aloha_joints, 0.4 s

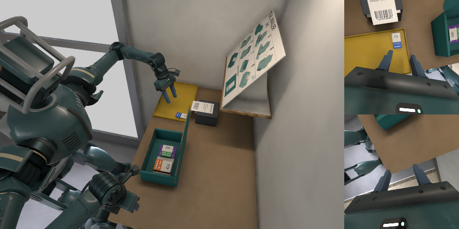R joints 110 65 -96 123 -73 84 -17, 375 -218 934, 6 20 -98, 97 -26 0, 60. L joints 92 82 -80 117 -87 76 8, 439 339 925, 36 -20 -91, -47 -88 1, 47. Torso joints 278. Base. Camera 565 -461 1637, -10 69 -72, 99 15 0
[1.606, 1.434, -1.403, 2.039, -1.522, 1.327, 0.132, 0.42, 1.927, 1.141, -1.679, 2.151, -1.272, 1.468, -0.292, 0.55, 0.278, 0.000, 0.000, 0.000]

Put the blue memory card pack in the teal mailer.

[1.518, 1.372, -1.594, 2.069, -1.845, 1.143, 0.581, 0.42, 1.923, 1.142, -1.681, 2.153, -1.276, 1.465, -0.292, 0.55, 0.280, 0.000, 0.000, 0.000]
